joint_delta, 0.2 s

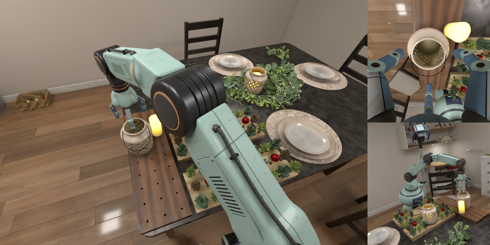R joints -23 42 56 -4 74 143, 572 244 234, 0 -1 -100, -48 -87 1, 110, tips 0 -63 147, 54 32 147, -54 31 147. Torso joints 250. Base. Head -18 48. Camera 48 185 737, 64 -21 -74, -31 -95 0

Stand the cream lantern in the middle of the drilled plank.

R500508516500476507499t500500500i500500500m500500500
